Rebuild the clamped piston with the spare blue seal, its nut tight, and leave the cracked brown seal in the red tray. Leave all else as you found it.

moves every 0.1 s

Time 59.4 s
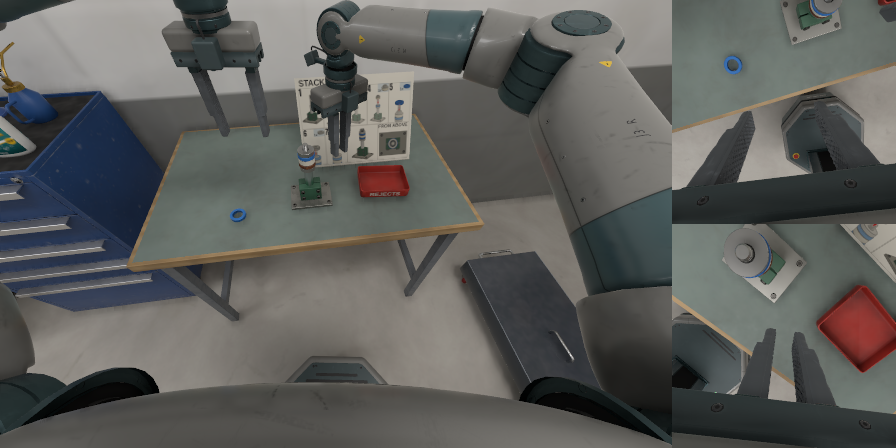C557 R497603388500600500575500566020e570533343 L450571359500600500600500502072e379517316 E499556

E449562
hold
hold
hold
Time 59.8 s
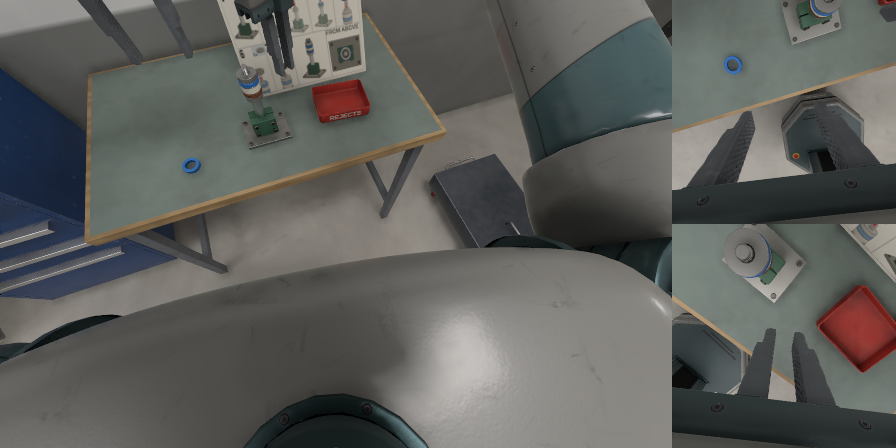C569 R471599388500600500562500578020e550530357 L429568352500600500598500520072e366514297 E489569

hold
hold
hold
hold
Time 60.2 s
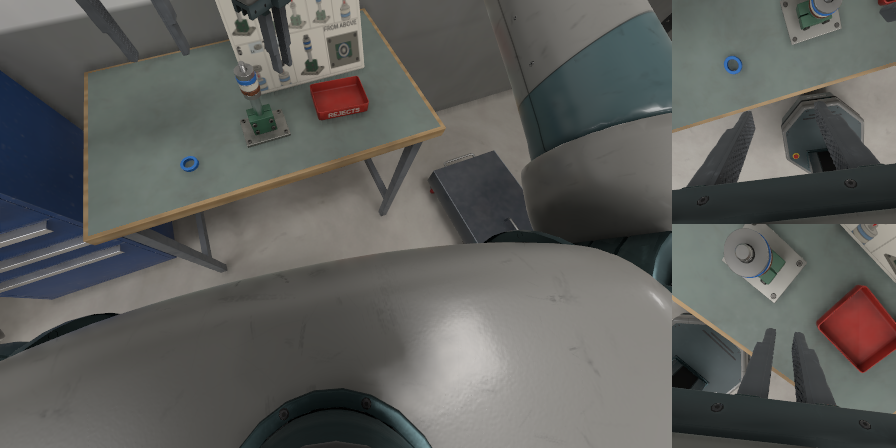C569 R470599388500600500562500578020e550529357 L429568352500600500598500520072e366514296 E489569

E495494
E477473
E452444
E431419
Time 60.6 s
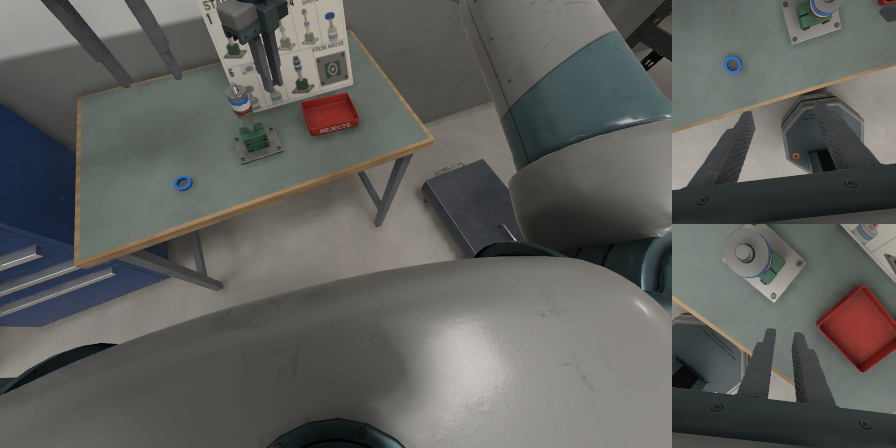C564 R459601384500600500556500583020e541531359 L421569345500600500596500527072e362515285 E485564

E426414
E442432
hold
hold
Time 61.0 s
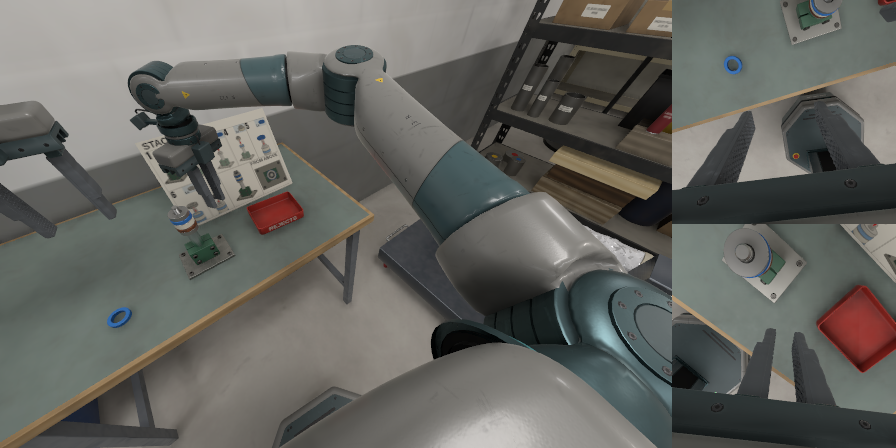C547 R422606364500600500533500594020e508536361 L395574316500600500586500551072e354520243 E470547

hold
hold
hold
hold
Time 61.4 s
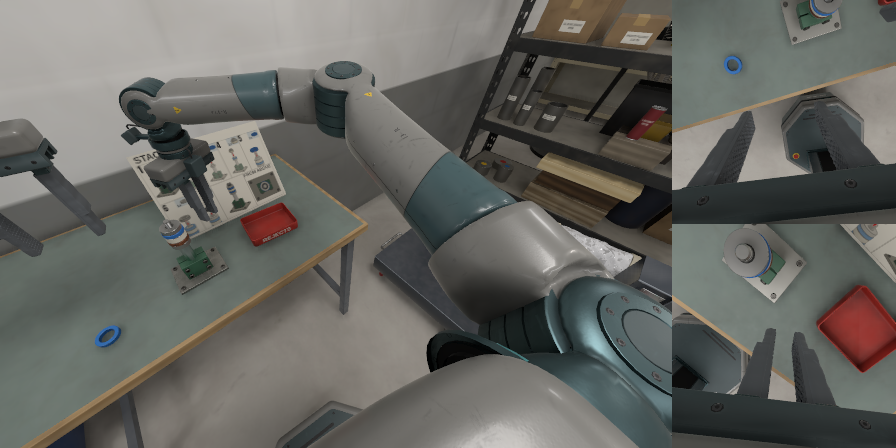C545 R420606362500600500531500595020e506536361 L394575314500600500585500552072e354521240 E469545

hold
hold
hold
hold
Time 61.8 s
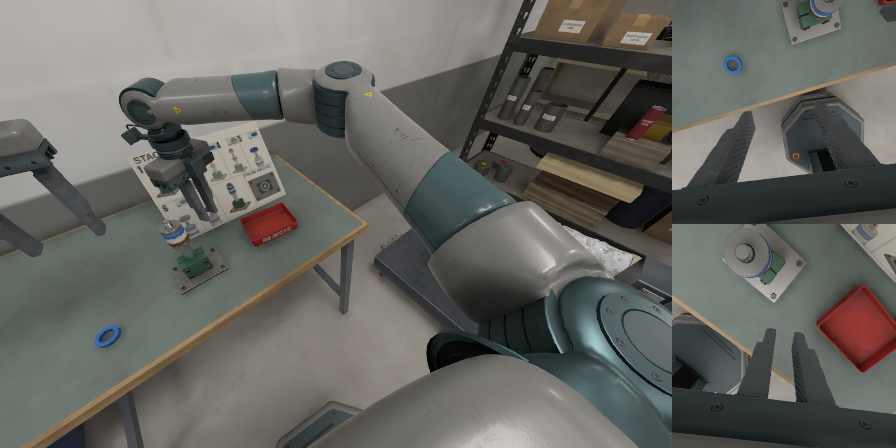C545 R420606362500600500531500595020e506536361 L394575314500600500585500552072e354521240 E469545

hold
hold
hold
hold
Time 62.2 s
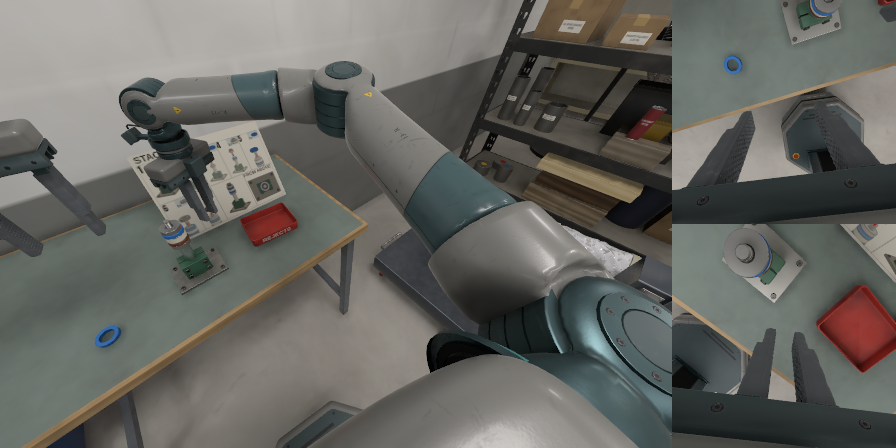C545 R420606362500600500531500595020e506536361 L394575314500600500585500552072e354521240 E469545

hold
hold
hold
hold
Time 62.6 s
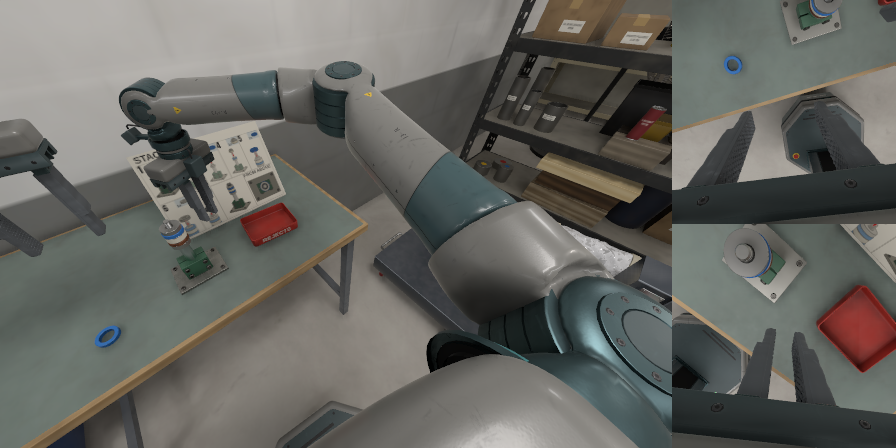C545 R420606362500600500531500595020e506536361 L394575314500600500585500552072e354521240 E469545

hold
hold
hold
hold
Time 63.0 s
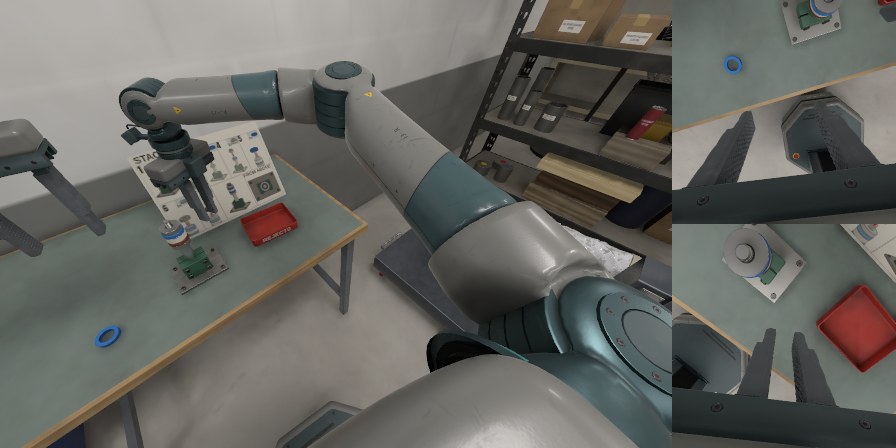C545 R420606362500600500531500595020e506536361 L394575314500600500585500552072e354521240 E469545

hold
hold
hold
R509499498500504500540
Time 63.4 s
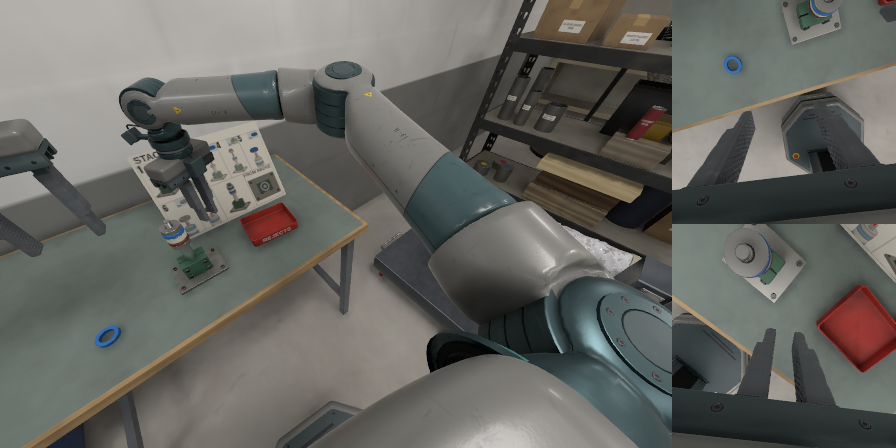C545 R420606362500600500531500595020e506536361 L394575314500600500585500552072e354521240 E469545

R518499497500508500540
R531498495500515500540
R541498494500519500540
R547498493500522500540
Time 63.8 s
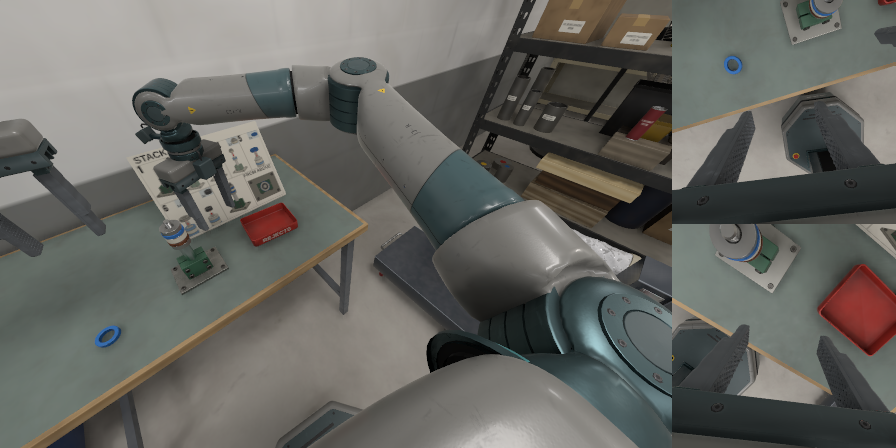C545 R428606361500600500544500590095e513535364 L394575314501600500585500552072e354521240 E469545

R549499492500523500533
R550499491499524500500
R550499491499524500500
R550498492499524500500
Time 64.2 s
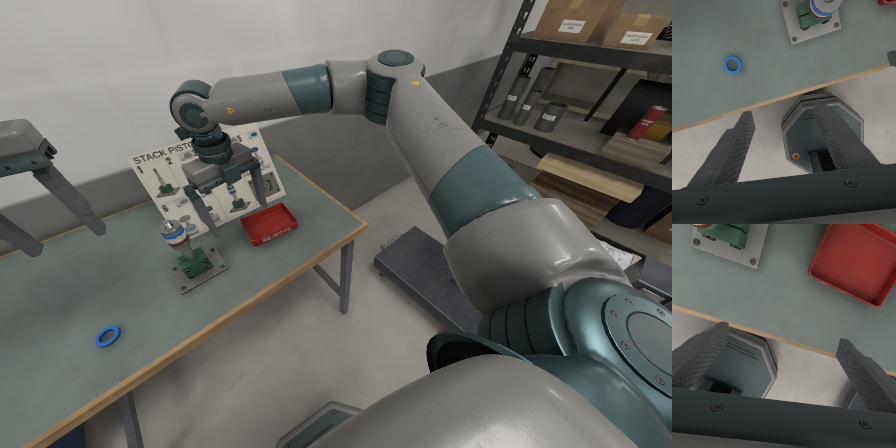C545 R444606358499600500567500575128e529533368 L393575314501600500585500552072e354521240 E469545

R549498492499524500500e544495506
R549498492499524499500e542494504
R549499491499523499500e541493502
R549499491500523499500e542495501
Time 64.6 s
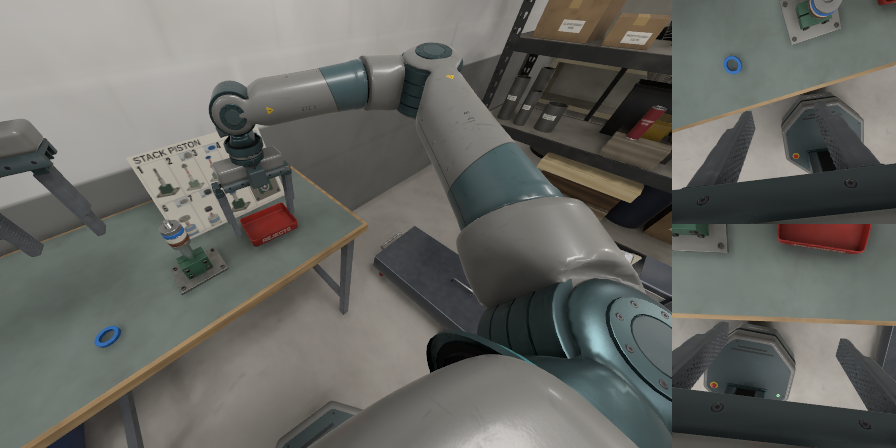C545 R460606356499600500585501553128e544531370 L393575314500600500585500552072e353521240 E469545

R549499492500523499500
R548498492500524500500
R548498492499524500500
R548498491499524500500
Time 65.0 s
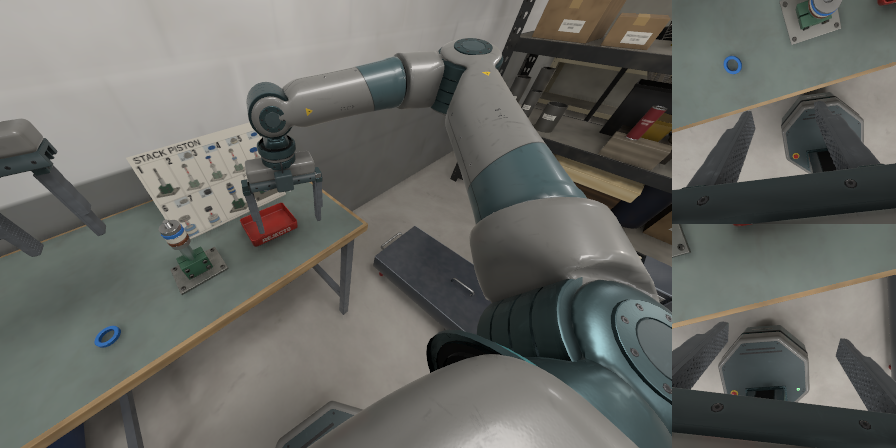C545 R476605353499600501596501528128e559530369 L393575314500600500585500552072e353521240 E469545

R549499491499523499500
R549499491500523499500
R549499492500523499500
R548498492500524500500e546501488
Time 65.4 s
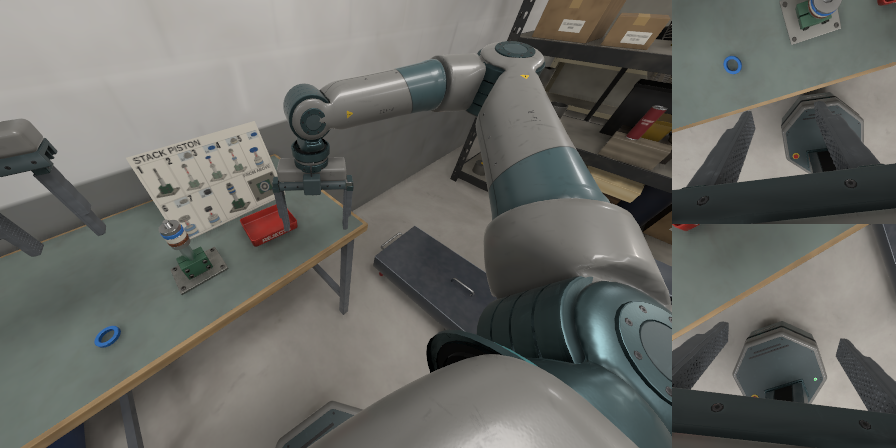C545 R492605351499600501600501502128e575531367 L393575314500600500585500552072e353521240 E469545

R548498492499524500500e547502486
R548498491499524500500
R548499491499523499500
R548499491500523499500
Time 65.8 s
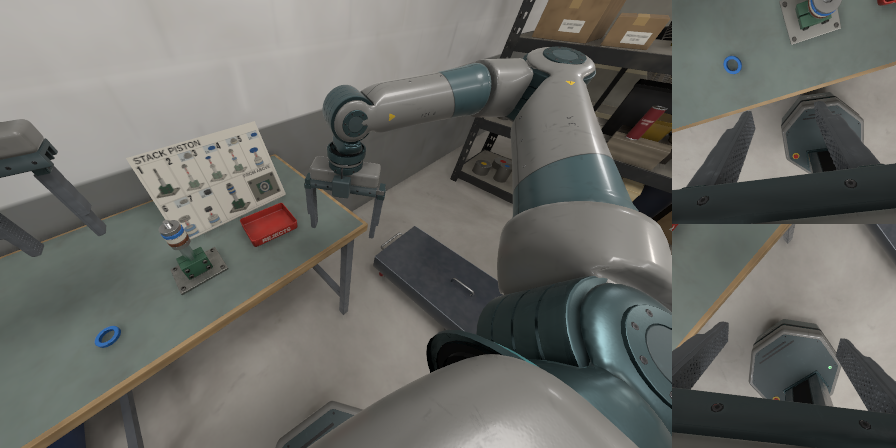C545 R507605349499600500597501474128e592532362 L393575314500600500585500552072e353521240 E469545

R548499491500523499500
R548498491500524499500
R548499491500524499500
R548498491500524500500
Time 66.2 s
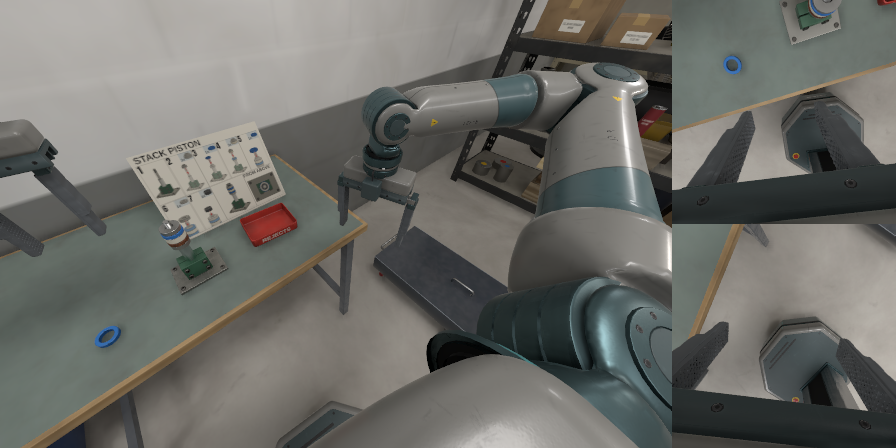C545 R523605346500600500586501449128e608536354 L393575314500600500585500552072e353521240 E469545

R548498492500523500500
R548498491500523500500
R547499491499523499500
R540499492500520499500
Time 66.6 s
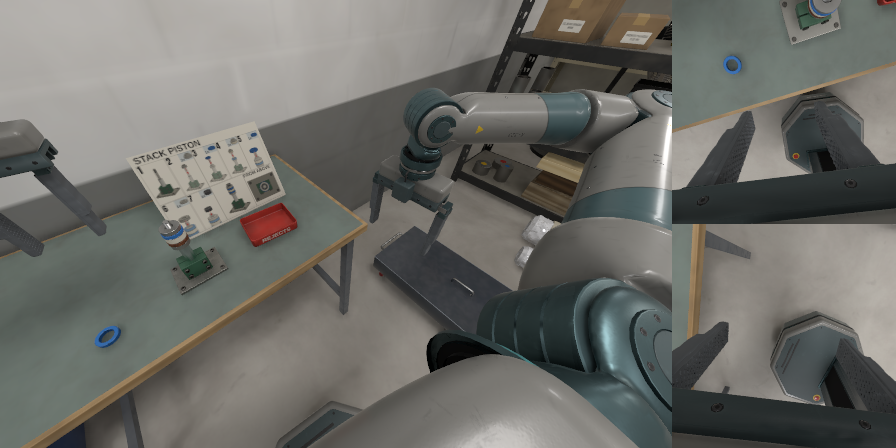C545 R539605344499600500569501428128e624543342 L393575314500600500585500552072e353521240 E469545

R531499494500515499500
R518499496500509499500
R508499498
hold
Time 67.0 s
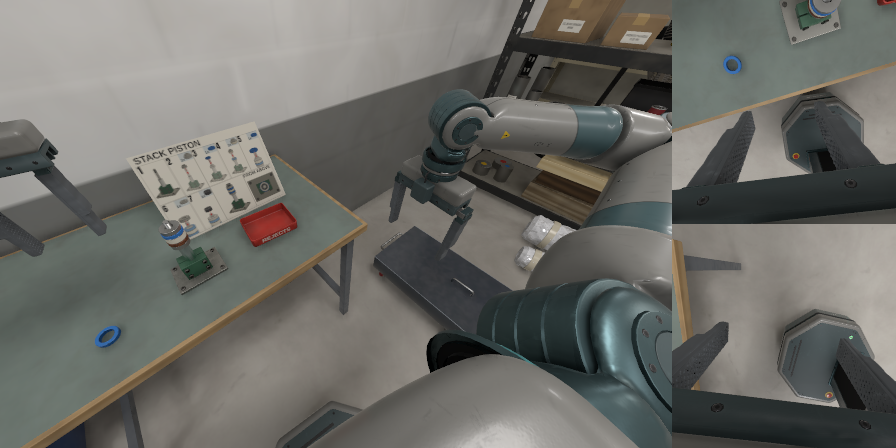C545 R547605342500600500558500419128e631547335 L393575314500600500585500552072e353521241 E469545

R500499499
hold
hold
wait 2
R498499499
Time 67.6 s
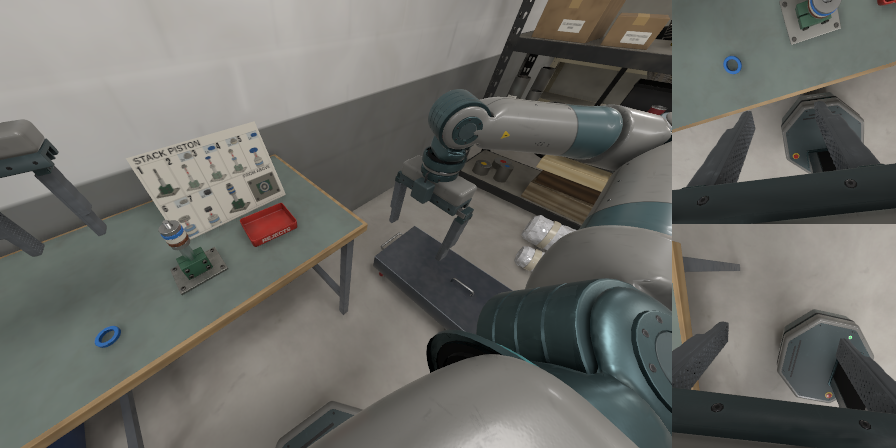C545 R547605342500600500558500419128e631547335 L393575314500600500585500552072e353521240 E469545

hold
hold
hold
hold
R500499498500511500500
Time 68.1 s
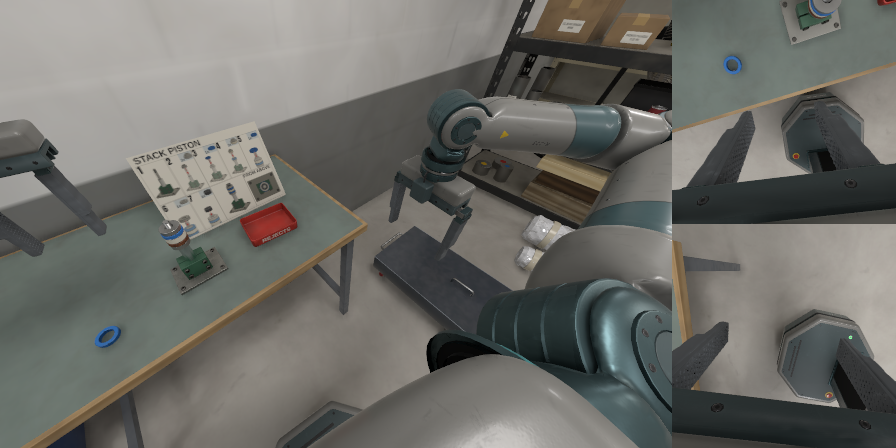C545 R547605342500600500558500419128e631547335 L393575314500600500585500552072e353521240 E469545

R500499498500524500500
R500499498500541500500
R500499499500554500500
R500499499500563500500e497496501
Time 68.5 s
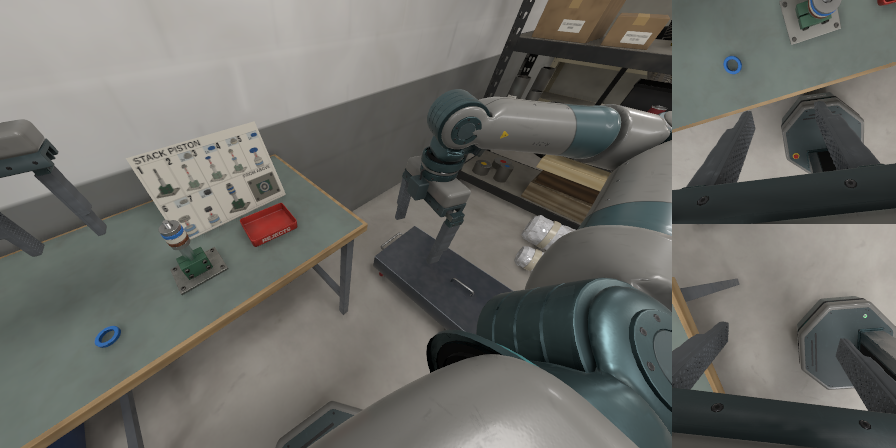C545 R547605342500600500523500403128e631547335 L393575314500600500585500552072e353521240 E469545

R500499499500566500500
R499499499501567500500
R500499498500567500500
R500499498500568500500
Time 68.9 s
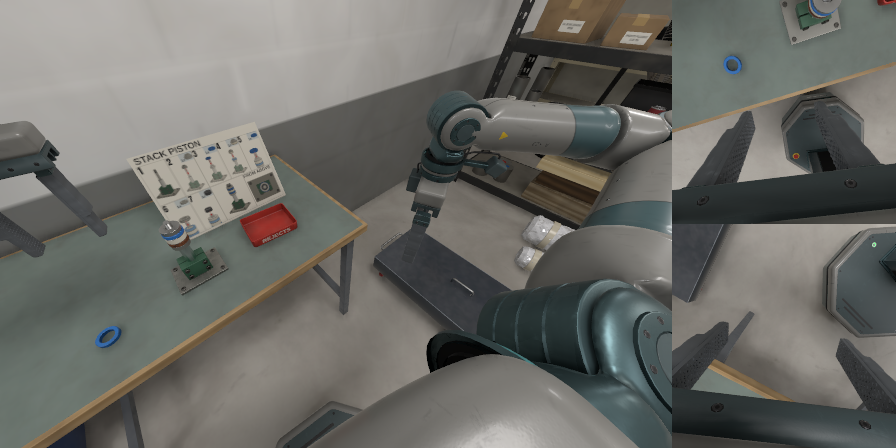C545 R547605342500600500449500414128e631547335 L393575314500600500585500552072e353521240 E469545

R500499498500566500500
R500499499500557499500
R499499499500544499500
R499499499500527500500
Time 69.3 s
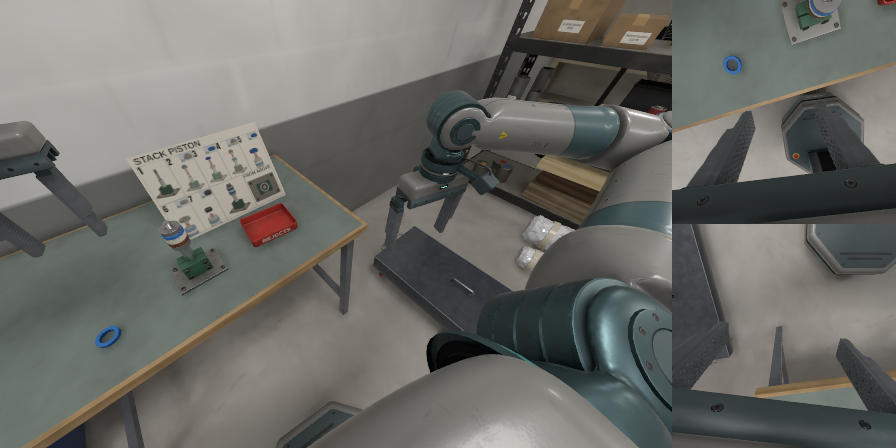C545 R547605342500600499406500466128e631547336 L393575314500600500585500552072e353521240 E469545

hold
hold
hold
hold
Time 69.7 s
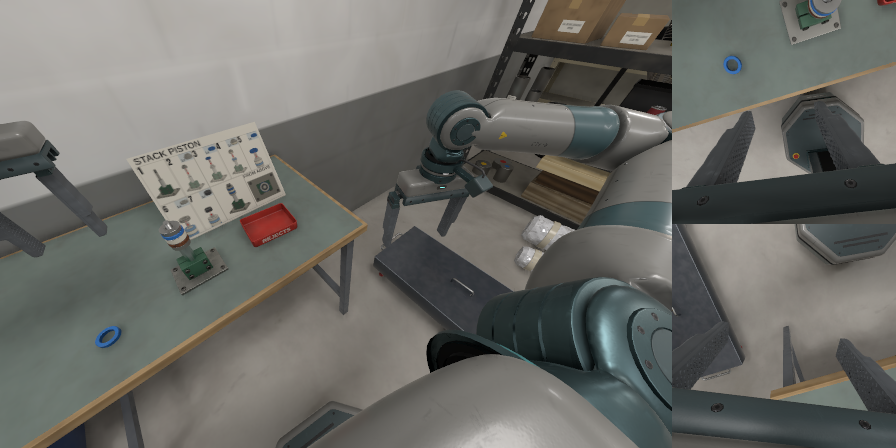C545 R547605342500600500403500477128e631547335 L393575314500600500585500552072e353521240 E469545

R503498496497498499500
R507496494494497498500
R512494490488495496500
R515493488485493495500
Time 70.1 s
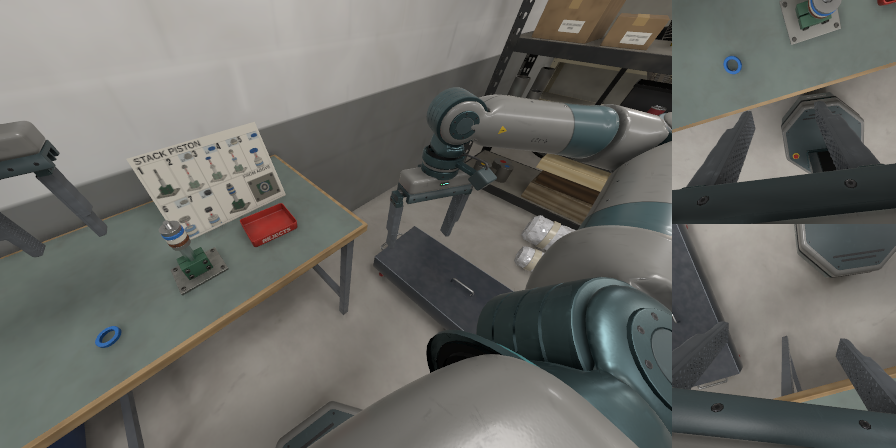C545 R549604341503600491404500473128e631547335 L393575314500600500585500552072e353521240 E469545

R517492486482492494500
R518492485481491494500e495495504
R518492485481491493500
R519492485481491493500
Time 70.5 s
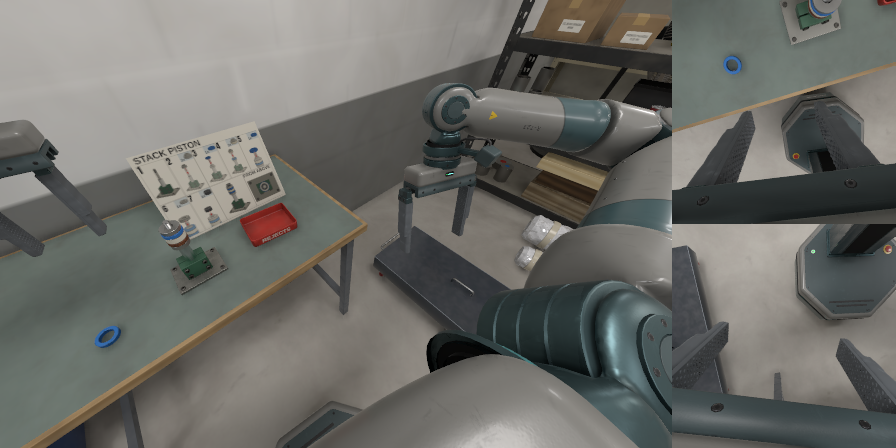C545 R555601336511595471407500463128e630546336 L393575314500600500585500552072e353521240 E469545

R519492485482492492500
R518492485482492491500
R515493487485493492500
R512494490488494494500
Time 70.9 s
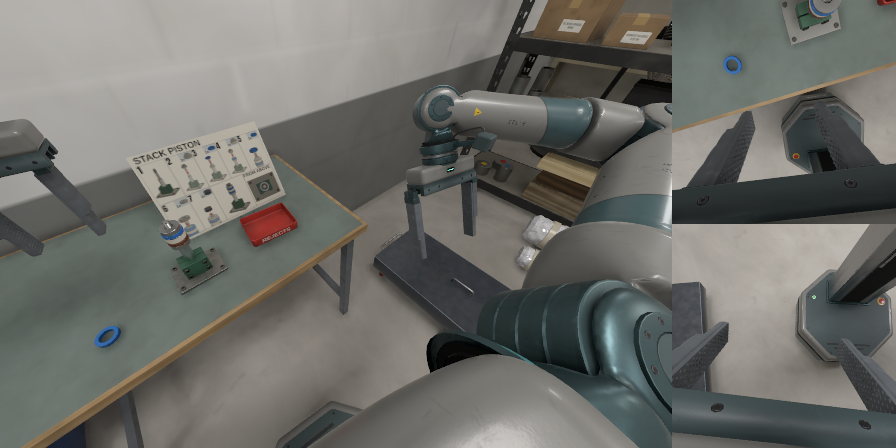C545 R561599332523586455411500455128e628545339 L393575314500600500585500552072e353521240 E469545

R507496494
R504497496497498498500
hold
hold
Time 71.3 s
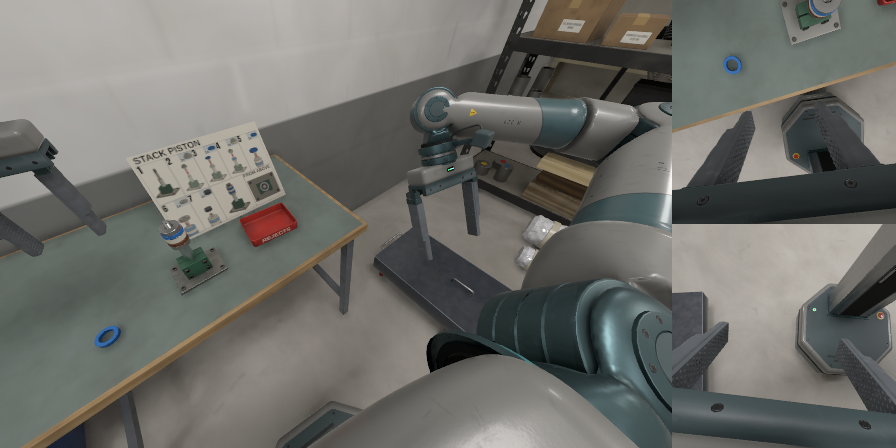C545 R563599331526584452412500453128e627545340 L393575314500600500585500552072e353521240 E469545

hold
E502500
E518500
E547500
E580500
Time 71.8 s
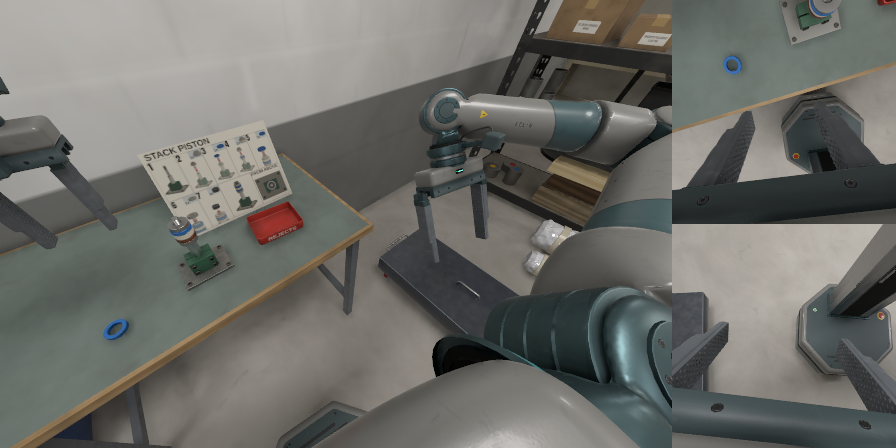C545 R569599327523583450409500458128e633545332 L398575320500600500588500547072e354521249 E472545

E602500
E604500
E583500
E551500
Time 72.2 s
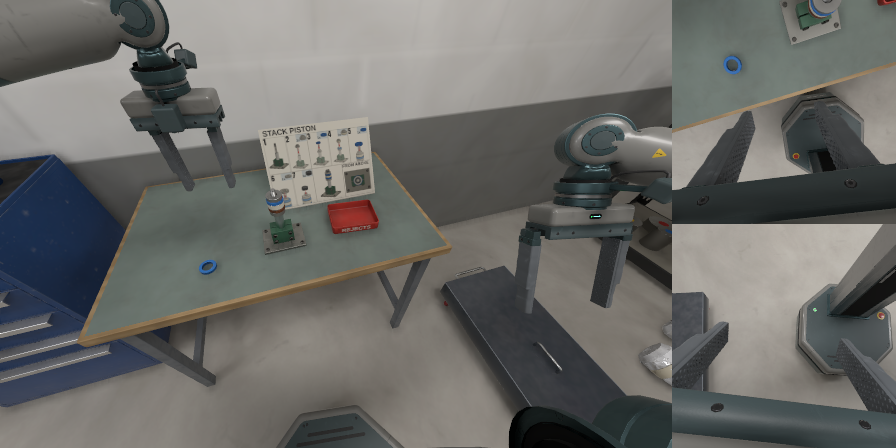C545 R601599293502584445400500497128e662545272 L442575354500600500600500509072e373521306 E495545

hold
hold
hold
hold
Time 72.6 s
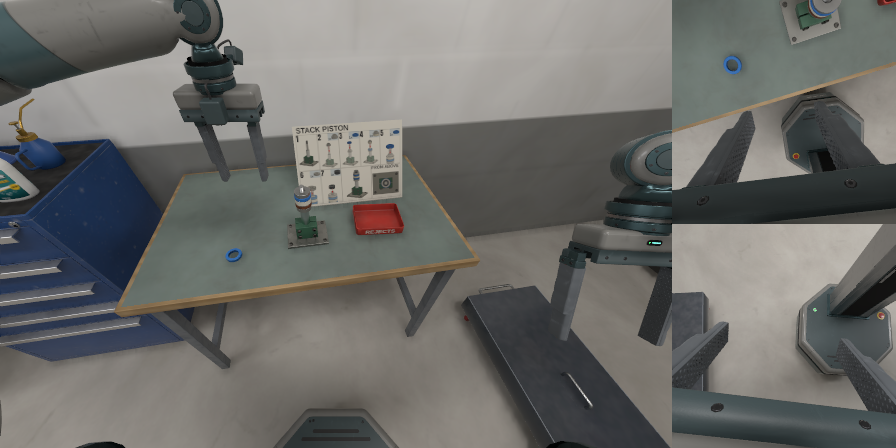C545 R606599284497584445400500506128e665545258 L453575358500600500600500500072e380521316 E500545

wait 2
B499500500
B495500500
B489500500
B481500500
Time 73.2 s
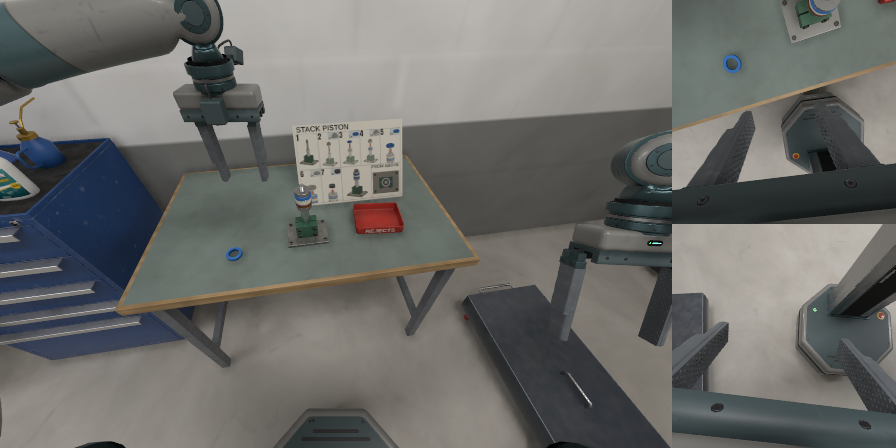C546 R606599284497583445400500506128e665545257 L453575358500600499600500500072e380521315 E500545

B474500500
B467500500
B460500500
B454500500
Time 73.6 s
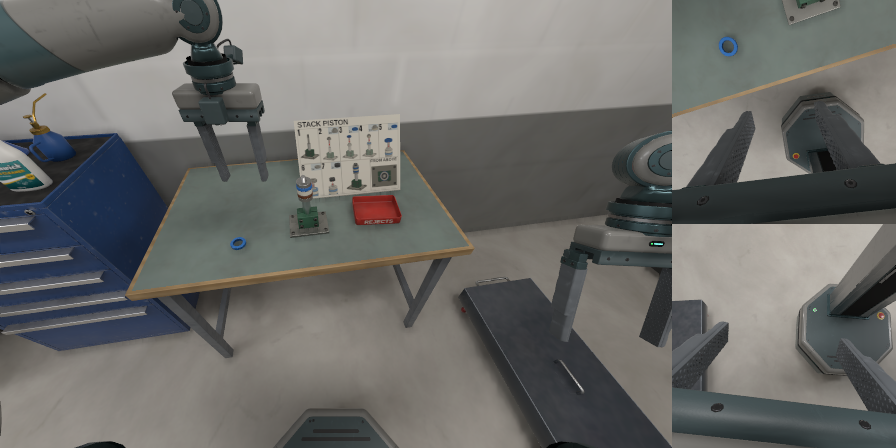C546 R606599284497583445400500506128e665545257 L453575358500600500600500500072e380521316 E500545

B449500500
B444500500
B439500500
B435500500
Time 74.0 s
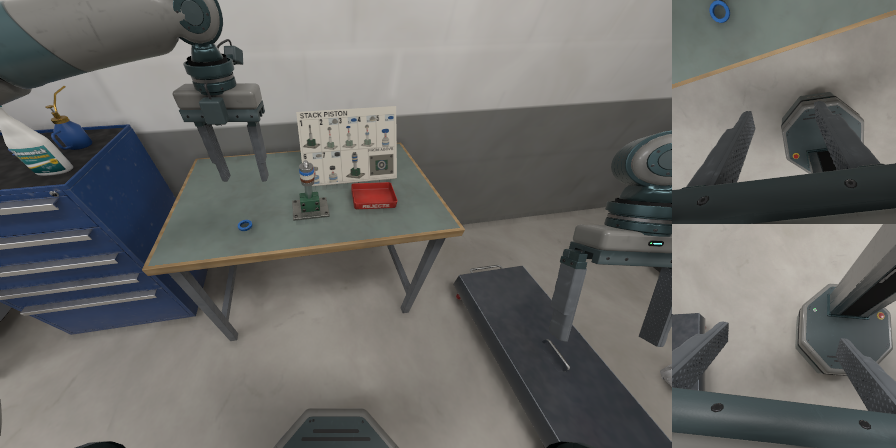C546 R606599284497583445400500506128e665545258 L453575358500600500600500500072e380521316 E500545

B431500500
B428500500
B425500500
B424500500
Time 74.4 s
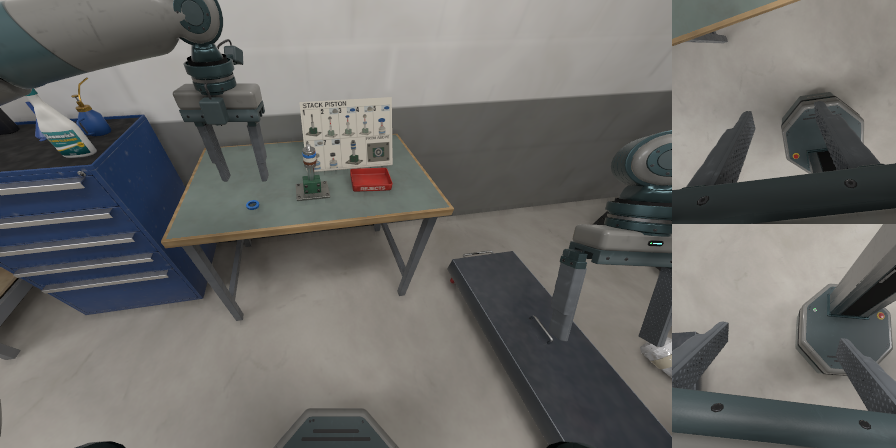C545 R606599284497584445400500506128e665545258 L453575358500600500600500500072e380521316 E500545

B423500500
B423500500
B423500500
B424500501
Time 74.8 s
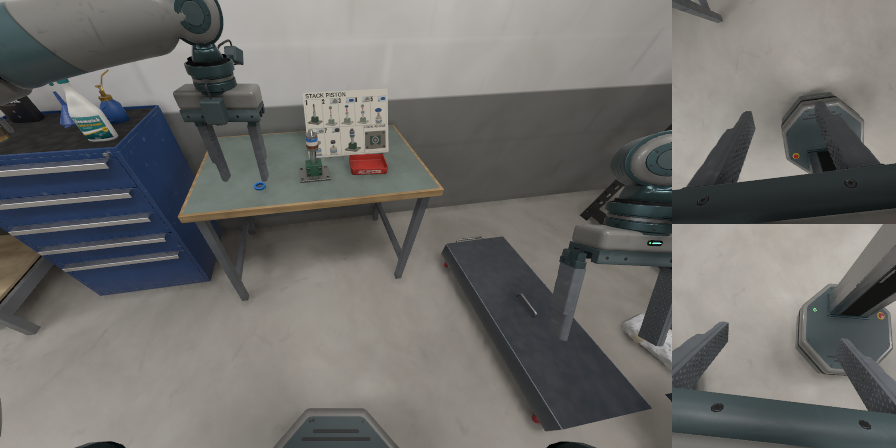C545 R606599284497584445400500506128e665545258 L453575358500600500600500500072e380521316 E500545

B426500501
B429500500
B432500500
B435500500
